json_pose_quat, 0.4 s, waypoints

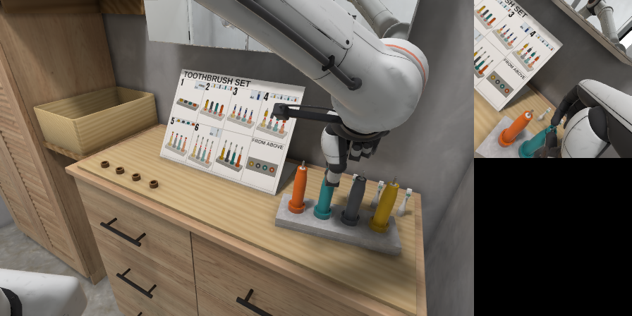R 423 -546 154, 18 -7 -98, 96 -21 19, 5, tips 24 46 155, 25 82 157, 9 63 97, -14 58 87, -31 57 78. Camera -77 -392 455, 87 9 -49, 11 -99 2
{"arm": {"position": [0.423, -0.546, 0.154], "rotation": [0.083, 0.777, 0.622, 0.050], "gripper": 0.005, "thumb": [0.024, 0.046, 0.155], "index": [0.025, 0.082, 0.157], "middle": [0.009, 0.063, 0.097], "ring": [-0.014, 0.058, 0.087], "little": [-0.031, 0.057, 0.078]}}

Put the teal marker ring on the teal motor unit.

{"arm": {"position": [0.423, -0.546, 0.147], "gripper": 0.001, "thumb": [0.024, 0.048, 0.154], "index": [0.026, 0.080, 0.156], "middle": [0.009, 0.062, 0.098], "ring": [-0.014, 0.058, 0.086], "little": [-0.030, 0.057, 0.078]}}
